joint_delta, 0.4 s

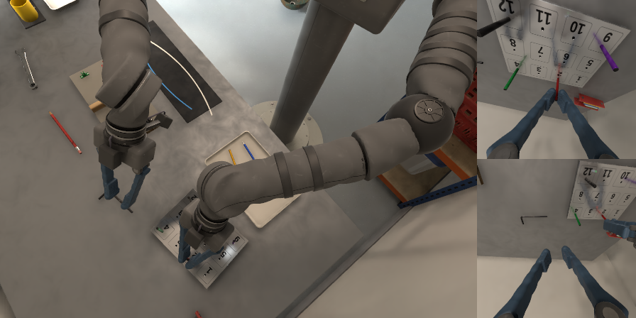R joints 95 15 -102 62 -123 69 -153, 784 -68 175, 53 7 -85, -14 99 -1, 24. L joints 84 15 -100 56 -131 65 -145, 796 110 73, 53 0 -85, 0 100 0, 5. Camera 768 188 760, -32 -18 -93, -60 80 5

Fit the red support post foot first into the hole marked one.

R500500500500500500500500 L522526501521515513479495
